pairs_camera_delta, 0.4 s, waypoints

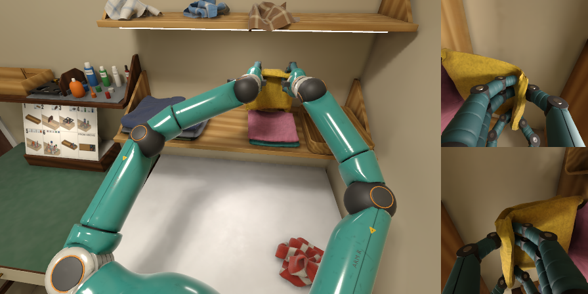R 240 -249 811, -2 -44 90, -2 90 44, 3, tips 0 -20 145, 12 1 144, -12 0 146. L 138 -256 811, 29 -43 85, 1 -89 -45, 2, tips 0 16 146, 12 -3 145, -12 -3 146. Base. Camera 1601, -1 -80 -60

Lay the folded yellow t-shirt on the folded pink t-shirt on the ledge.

R: position x=-15 y=+124 z=-49 rotation rx=-12.9 ry=-1.1 rz=+1.5 grip=-3 thumb thumb_x=+0 thumb_y=+29 thumb_z=-14 index index_x=+0 index_y=-18 index_z=-10 middle middle_x=+0 middle_y=-21 middle_z=-12 | L: position x=-15 y=+128 z=-45 rotation rx=-13.5 ry=-1.5 rz=+1.9 grip=-2 thumb thumb_x=+0 thumb_y=-31 thumb_z=-17 index index_x=+0 index_y=+20 index_z=-11 middle middle_x=+0 middle_y=+21 middle_z=-12 | base forward=+0 left=+0 turn_left=+0.0
